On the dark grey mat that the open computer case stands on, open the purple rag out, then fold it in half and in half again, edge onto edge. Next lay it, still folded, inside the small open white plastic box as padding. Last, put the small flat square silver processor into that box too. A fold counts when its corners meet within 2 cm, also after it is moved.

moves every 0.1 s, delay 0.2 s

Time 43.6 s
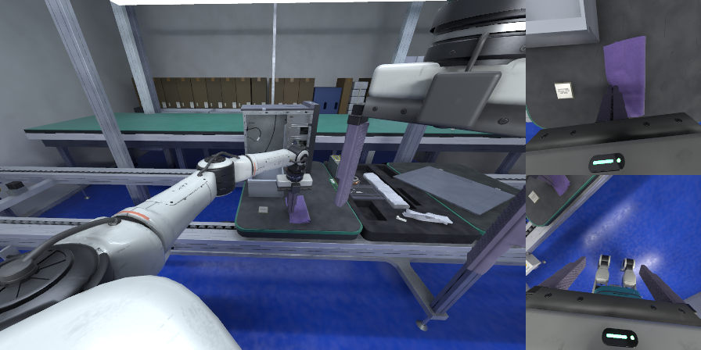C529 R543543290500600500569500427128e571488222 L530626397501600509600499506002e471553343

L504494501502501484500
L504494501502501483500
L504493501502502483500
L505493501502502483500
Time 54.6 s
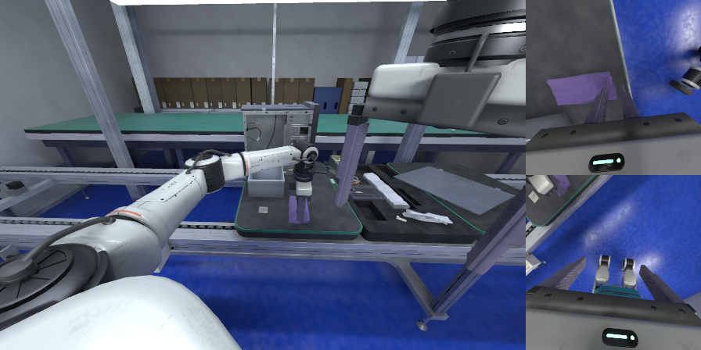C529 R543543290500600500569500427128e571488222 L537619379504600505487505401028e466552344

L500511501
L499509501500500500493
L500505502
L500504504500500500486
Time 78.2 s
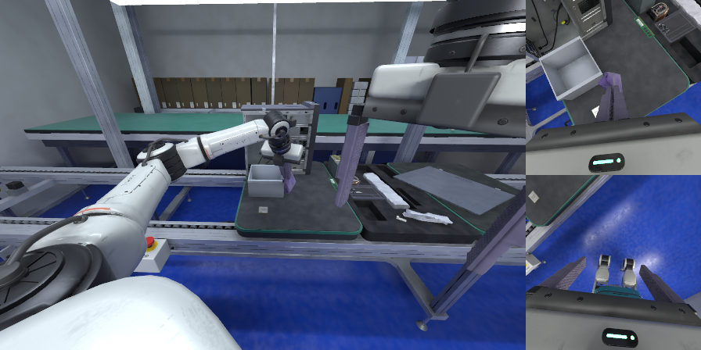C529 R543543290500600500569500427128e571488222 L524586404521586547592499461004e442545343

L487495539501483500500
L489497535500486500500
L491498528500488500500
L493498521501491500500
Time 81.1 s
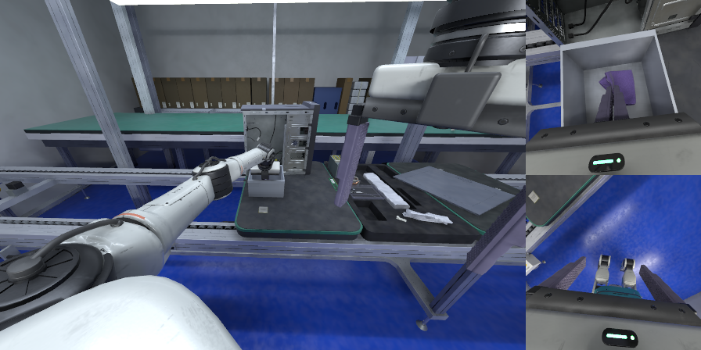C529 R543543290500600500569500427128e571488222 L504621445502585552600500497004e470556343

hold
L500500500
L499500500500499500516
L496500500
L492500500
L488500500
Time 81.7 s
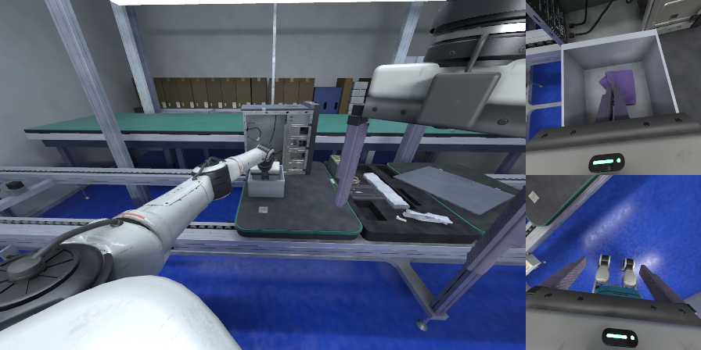C529 R543543290500600500569500427128e571488222 L503621445501585552600500497004e469556343

L487500500
L488500500
L490499500
L493495497
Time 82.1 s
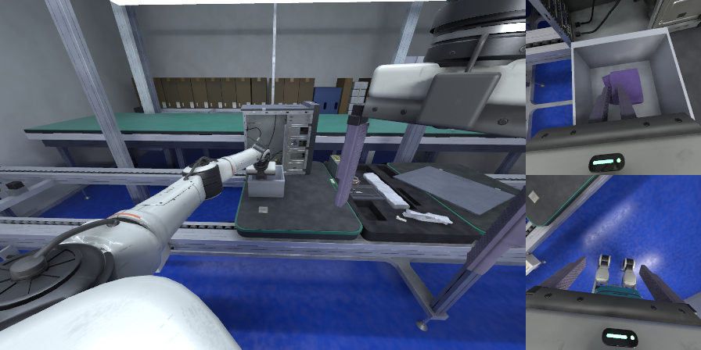C529 R543543290500600500569500427128e571488222 L498621445501585552600500497020e463556343

L498488493
L501480489
L503474486499500500525
L508468484497500500500
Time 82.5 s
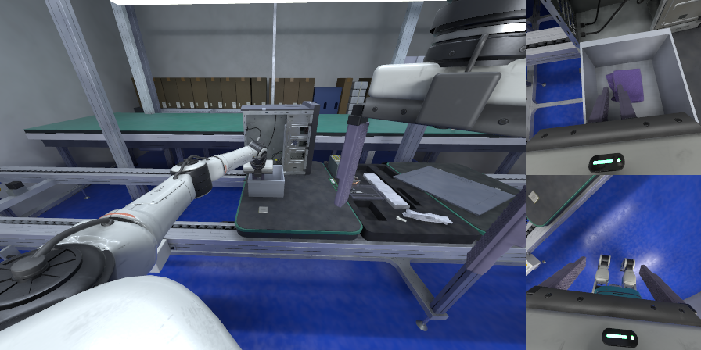C529 R543543290500600500569500427128e571488222 L496616442501585552600500498020e455555344

L514464483496500500540
L516466485496500500540
L514472487497500500540
L510479490497500500540
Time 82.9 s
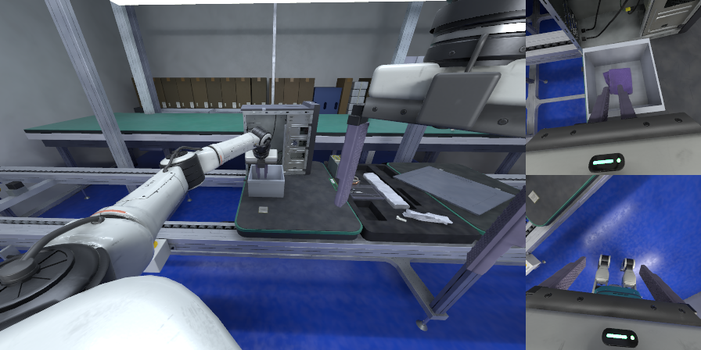C529 R543543290500600500569500427128e571488222 L501602435501588548600500497020e454549344

L507485494498500500538
L504493497
hold
hold
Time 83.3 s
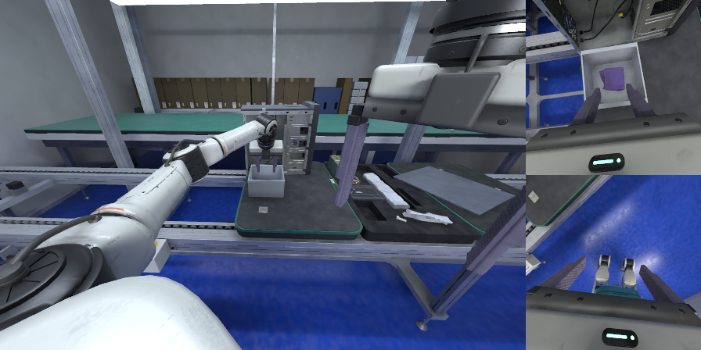C529 R543543290500600500569500427128e571488222 L505595432501589546600500498060e456546345

hold
hold
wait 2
L499500494
L499500487502501500500
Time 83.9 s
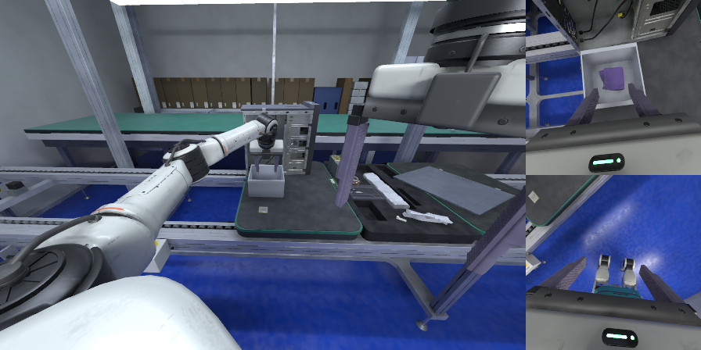C529 R543543290500600500569500427128e571488222 L505595432501589546600500498071e456546345

L498501480503501500500
L497504473503500500500
L497514467502500500500
L497523464
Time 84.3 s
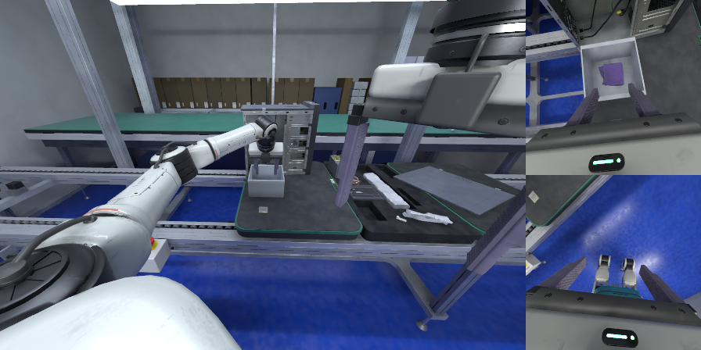C529 R543543290500600500569500427128e571488222 L504595425502587549600500497071e448547344

L497528464
L498530465e482503495
L498527470
L498521475
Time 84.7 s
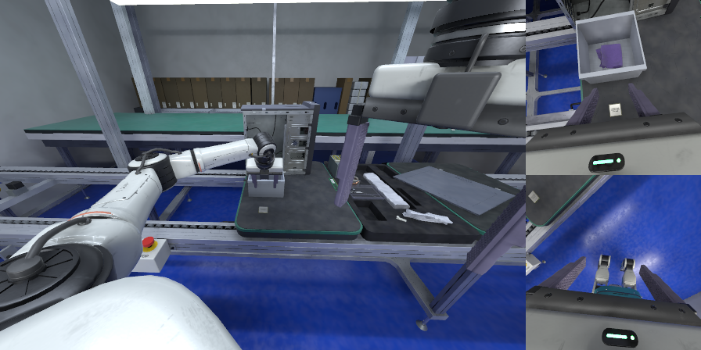C529 R543543290500600500569500427128e571488222 L503605410502586550600500497071e436550342

L498516482
L499511487
L500506494
hold
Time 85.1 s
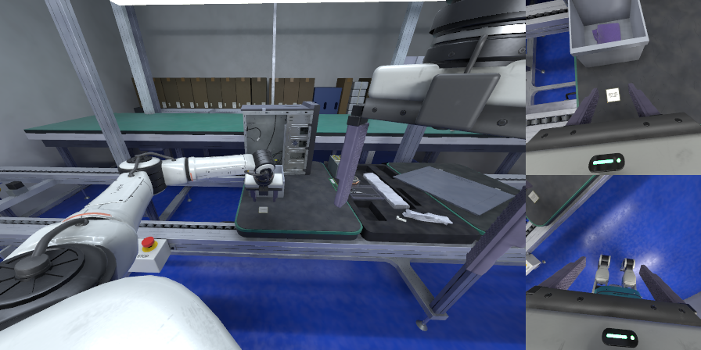C529 R543543290500600500569500427128e571488222 L502614400502587550600500497071e431552340

L500500500
hold
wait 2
L499504502500500500496
L498509503500500500491
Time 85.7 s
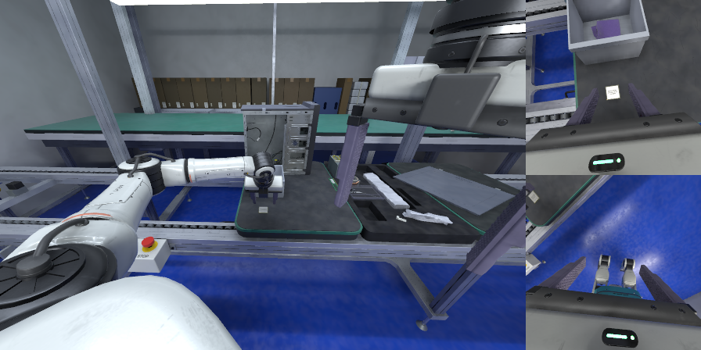C529 R543543290500600500569500427128e571488222 L502615399502587550600500497071e430552340

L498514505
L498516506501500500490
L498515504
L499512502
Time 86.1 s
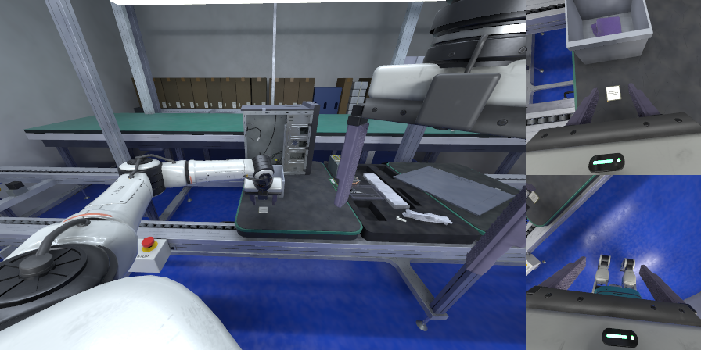C529 R543543290500600500569500427128e571488222 L501619400502587550600500497071e431553339

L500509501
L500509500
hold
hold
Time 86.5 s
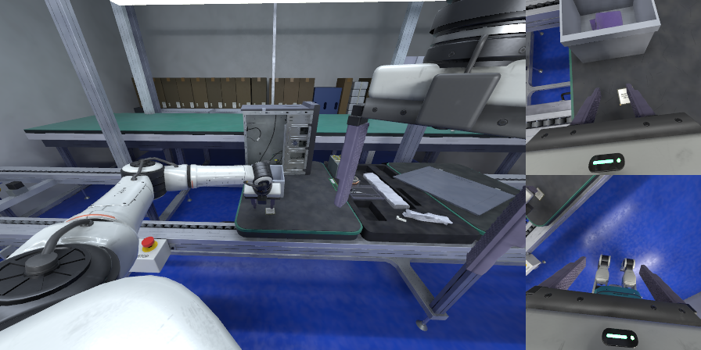C529 R543543290500600500569500427128e571488222 L501624401501586550600500497061e431554339

hold
L500498499
L501492499499500501505
L508486497
L515484493500500500508
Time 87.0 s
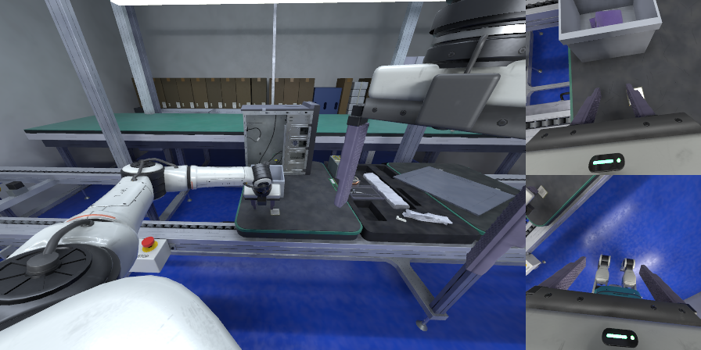C529 R543543290500600500569500427128e571488222 L501624401502586550600500497061e431554339

L521489491
L523494491
L520498492
L514498494
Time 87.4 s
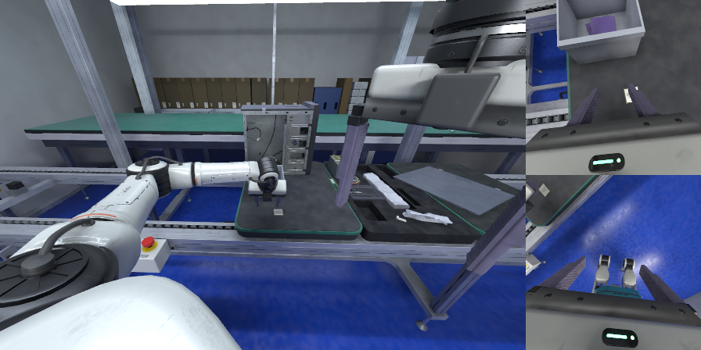C529 R543543290500600500569500427128e571488222 L507619399502587550600500497069e435554341

L507499497
L502500499
hold
hold
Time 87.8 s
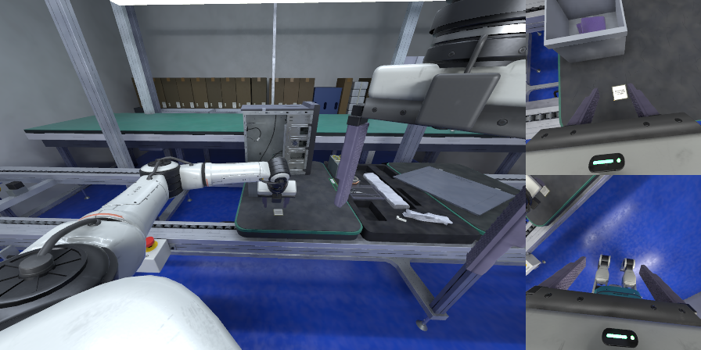C529 R543543290500600500569500427128e571488222 L513618396501587550600500497069e440555342

L504504501500499500496
L508509503500497500492
L509512504500497500500
L507512503500497500500
L504512501
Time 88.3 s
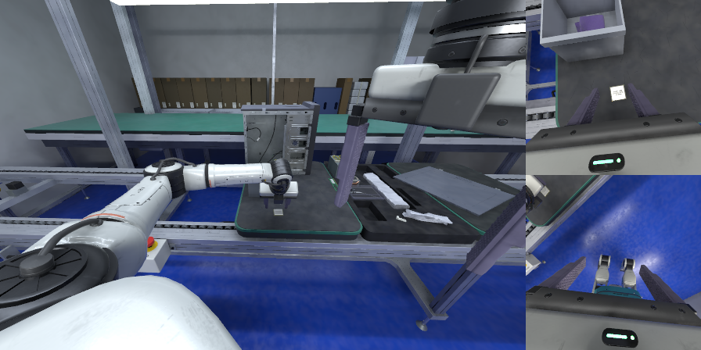C529 R543543290500600500569500427128e571488222 L515620397500587550600500499069e443556342

L502511500
L501506500
hold
hold
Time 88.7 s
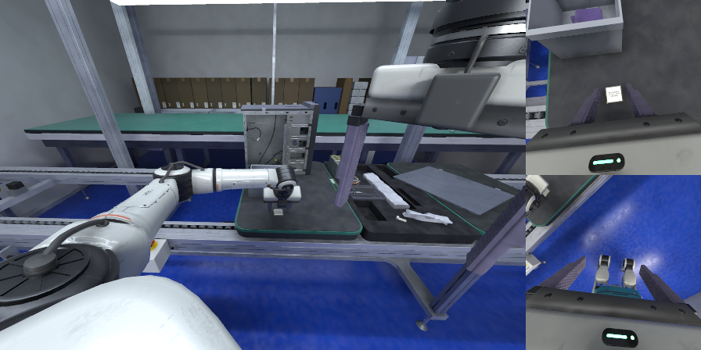C529 R543543290500600500569500427128e571488222 L517625397499587550600500501061e446558342

L499500500500500500485
hold
hold
hold
L500500500500500500487
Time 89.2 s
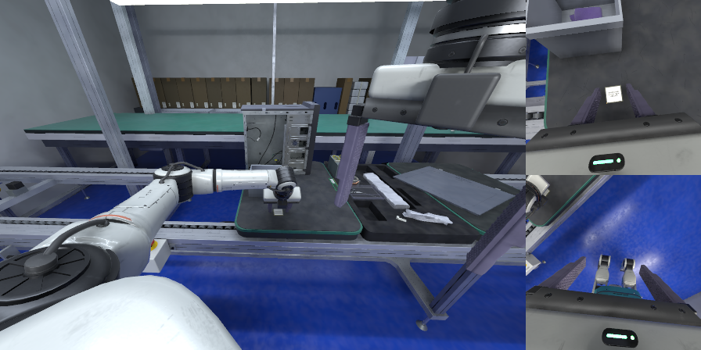C529 R543543290500600500569500427128e571488222 L517625397499587550600500501047e446558342

hold
hold
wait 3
L500494500
L500487501e498492501
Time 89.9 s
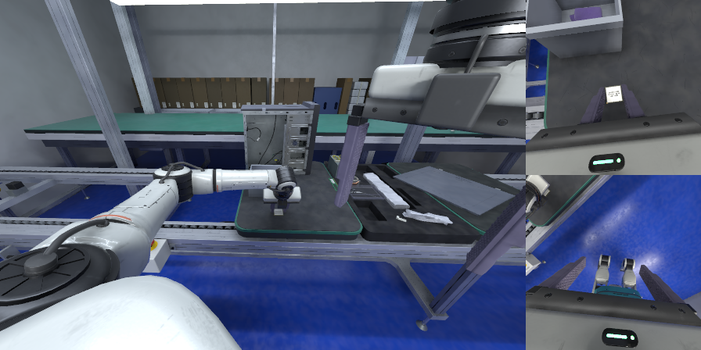C529 R543543290500600500569500427128e571488222 L517625397499587550600500501039e446558342

L500478502
L499472503
L496467511
L494464520500501500500
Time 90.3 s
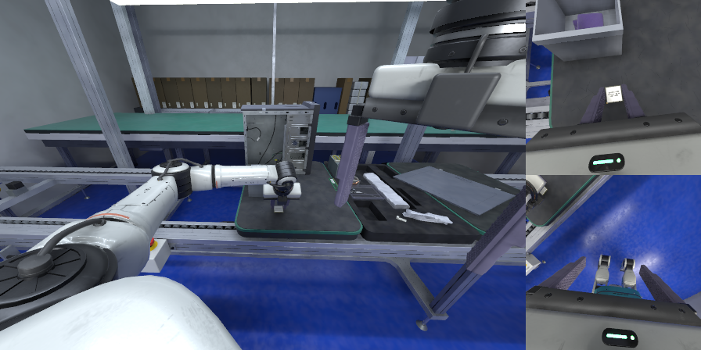C529 R543543290500600500569500427128e571488222 L517620398499587550600500501039e446556343

L492462525
L491463528500501500500
L490468533
L489476538501501500500
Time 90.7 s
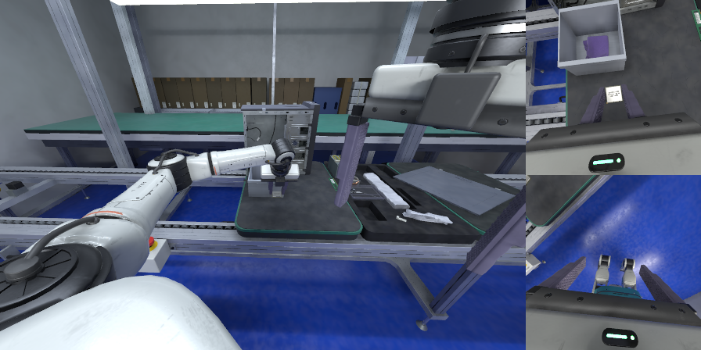C529 R543543290500600500569500427128e571488222 L515604405500587550600500500039e445551343

L489487541501502500500
L488496542
L490502537501501500500
L492503531
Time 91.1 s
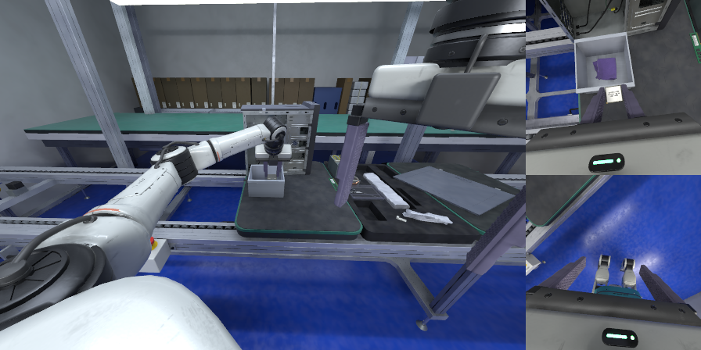C529 R543543290500600500569500427128e571488222 L509594424501587549600500498039e452546344

L494503523
L496502516
L499501508
hold
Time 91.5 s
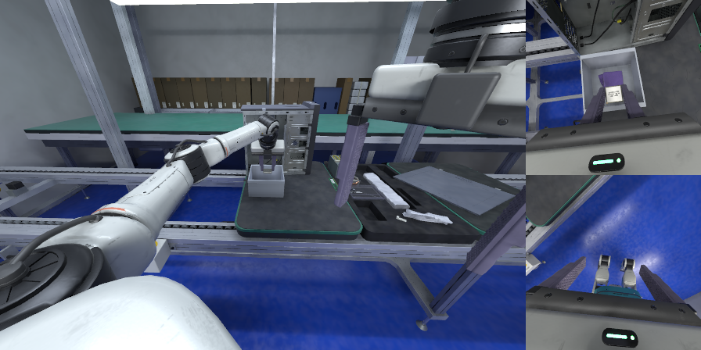C529 R543543290500600500569500427128e571488222 L506595435501587549600500498039e457546345

L500500500
hold
hold
L500500500500501500500
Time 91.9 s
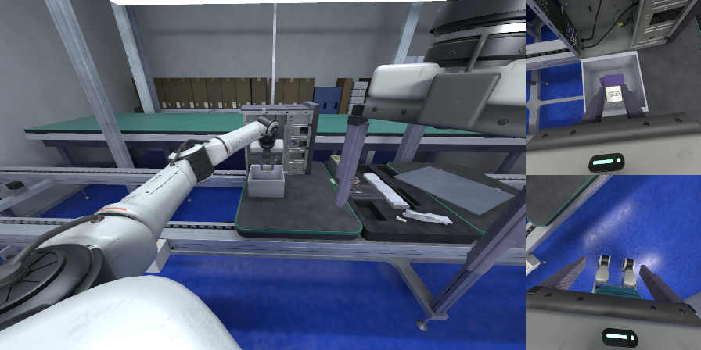C529 R543543290500600500569500427128e571488222 L505595437501587550600500497039e459546344

hold
hold
L501507502
L501515504
L501524507
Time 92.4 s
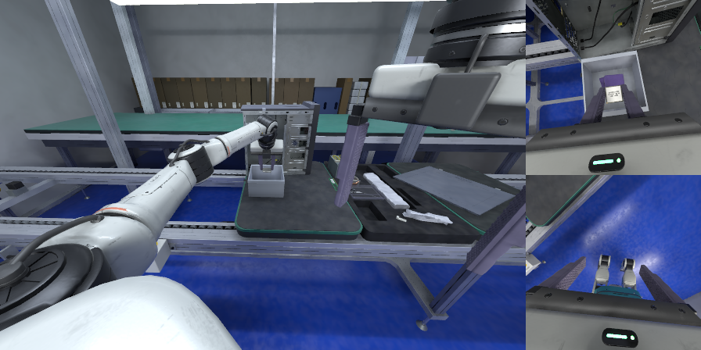C529 R543543290500600500569500427128e571488222 L505595437502587550600500497039e459546344

L501530509
L501534510
L502534511
L500529509
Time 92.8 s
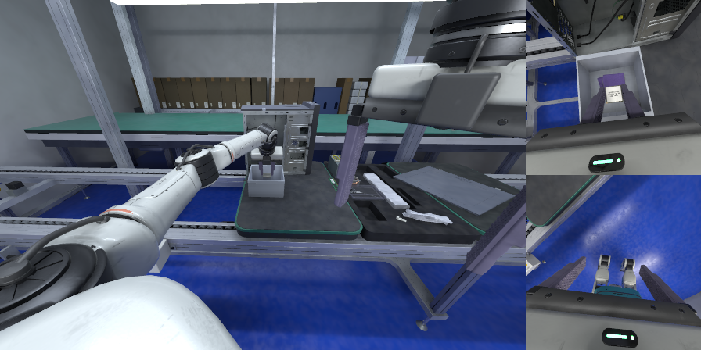C529 R543543290500600500569500427128e571488222 L505605440502587550600500497039e463549344

L497522507500499500500
L493517505
L492513503
L491511502
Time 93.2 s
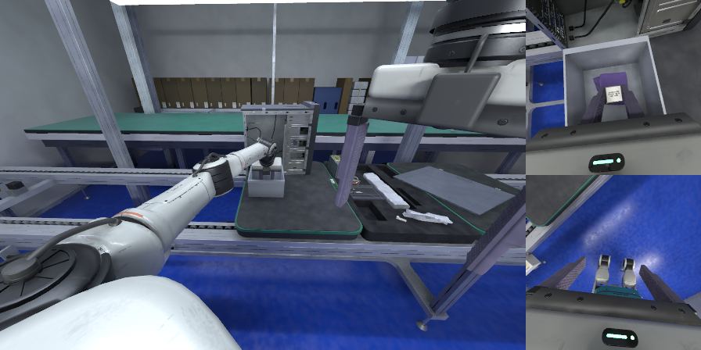C529 R543543290500600500569500427128e571488222 L505618444502587550600500497039e473553342

L494509501
L497505500
hold
hold
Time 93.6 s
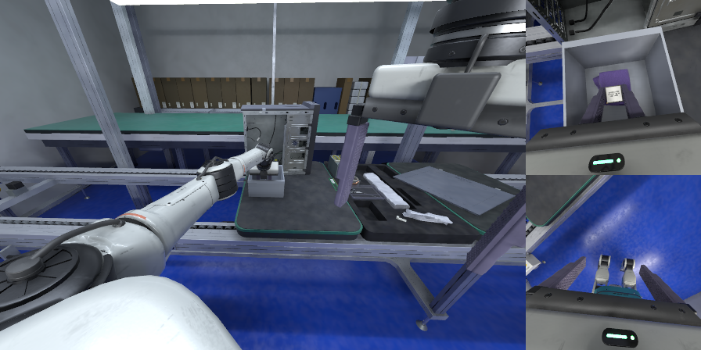C529 R543543290500600500569500427128e571488222 L502623445501587550600500497039e473556342

L499501500
L499500500
L500495500
L500490500
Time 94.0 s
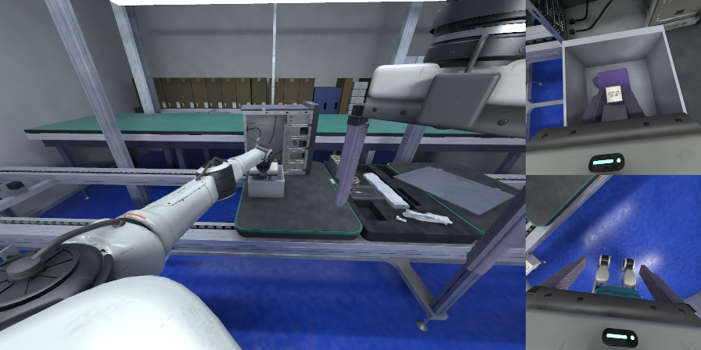C529 R543543290500600500569500427128e571488222 L501623445501587550600500497039e473556342

L495489500
L490492501
L491500501
L495507500
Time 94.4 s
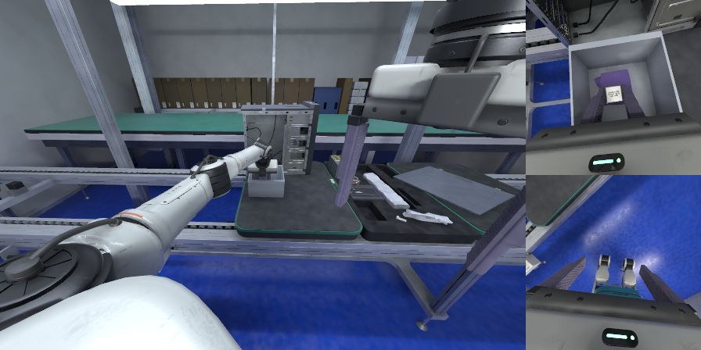C529 R543543290500600500569500427128e571488222 L500619445501587550600500498039e470555343

L498510500
L498510500
hold
hold
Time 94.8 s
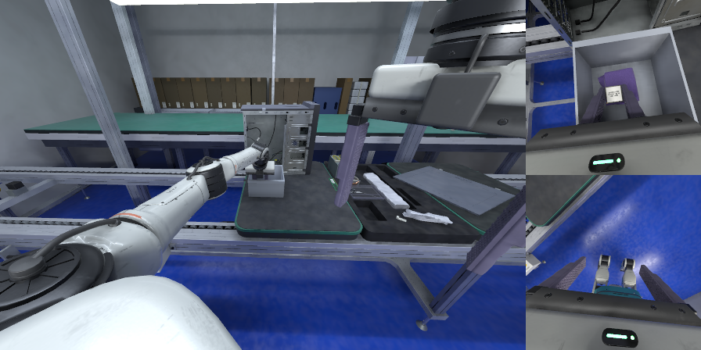C529 R543543290500600500569500427128e571488222 L498622445501587550600500497039e467556343

L500502500
hold
hold
L500502500500500500514
hold
L500502500
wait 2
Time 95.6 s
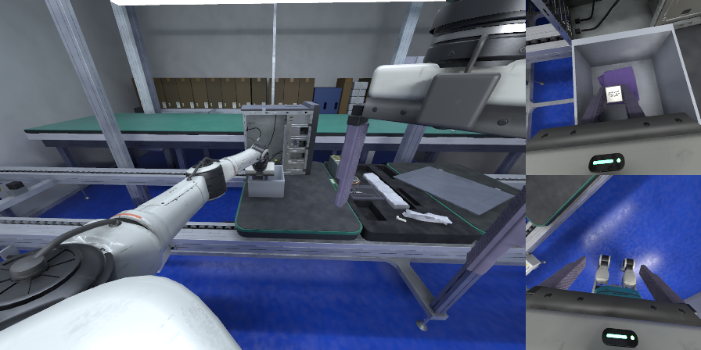C529 R543543290500600500569500427128e571488222 L498623445501587550600500498039e467556343

hold
hold
hold
hold
L501494498
